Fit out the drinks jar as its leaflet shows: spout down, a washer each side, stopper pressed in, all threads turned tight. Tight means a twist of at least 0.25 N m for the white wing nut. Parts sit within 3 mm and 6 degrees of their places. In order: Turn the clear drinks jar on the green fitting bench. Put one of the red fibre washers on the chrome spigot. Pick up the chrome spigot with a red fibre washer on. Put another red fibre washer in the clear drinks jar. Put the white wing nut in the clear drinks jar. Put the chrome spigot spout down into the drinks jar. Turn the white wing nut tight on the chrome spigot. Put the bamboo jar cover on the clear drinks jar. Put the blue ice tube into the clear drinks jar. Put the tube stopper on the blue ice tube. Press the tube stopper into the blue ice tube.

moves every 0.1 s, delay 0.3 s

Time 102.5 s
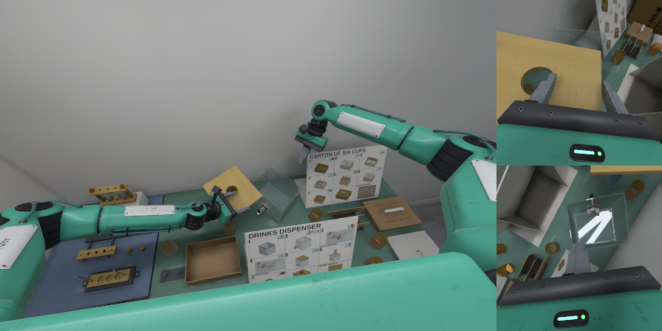C550 R552649377473591470425500566000e622584319 L494678349568549555561502421077e378609293

L529506503497493503500
L514503501498496502500
hold
L498498499
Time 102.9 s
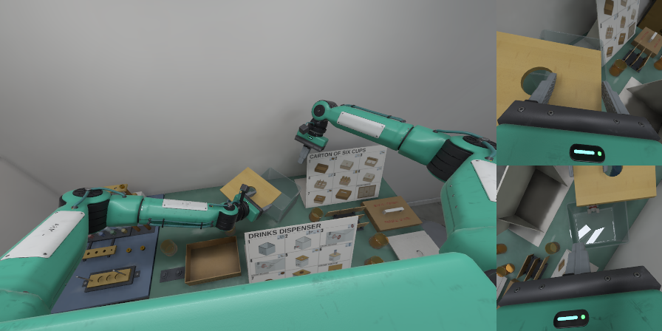C550 R551649377473591470425500566000e621584319 L516680352558555561572500431077e402614306

hold
L502499500
L514500507499500501500
L527502515498500501500
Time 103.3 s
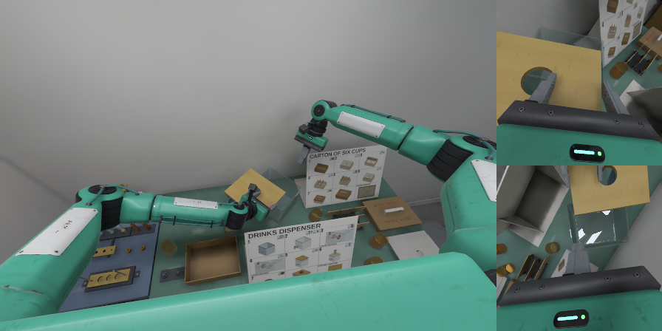C550 R551649377473591470425500566000e621584319 L518681353556556561574499433077e403614307

L534502518498501501500
L534503517498501500500
L532502517498500500500
L530502516
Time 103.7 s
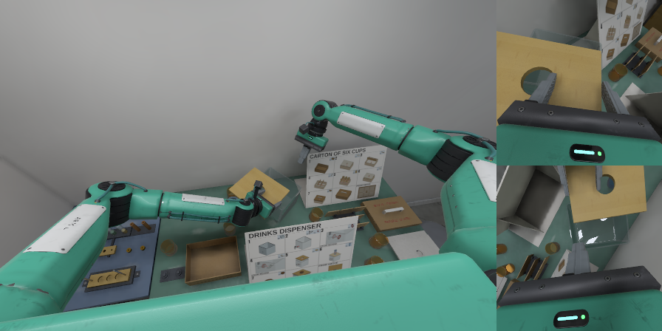C550 R552649377473591470425500566000e621584319 L527682358556558559574498433077e415612311

L522505512499500501500
L513509506
L505508502500500500500
L500505499
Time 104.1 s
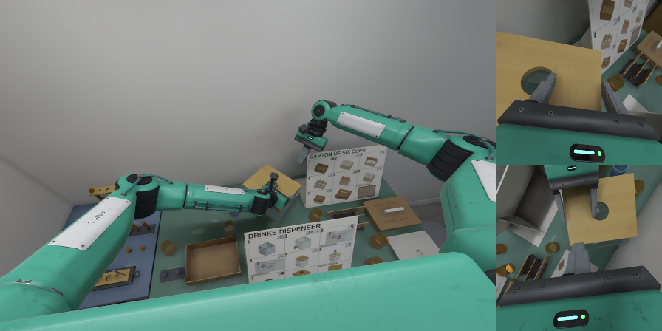C550 R551649377473591470425500566000e621584319 L540684365556559557573496432077e427611314

L498502499
L498501501
L499500503
L499500503
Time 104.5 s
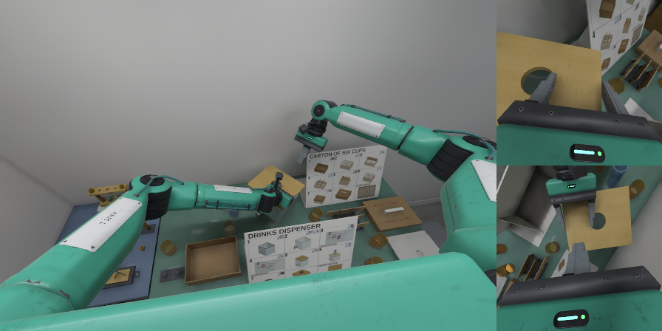C550 R551649377473591470425500566000e621584319 L543688367556560557573495432077e432612313

L498502502501500500500
L498503500503500500500
L498504499503500500500
L498505498503500500500
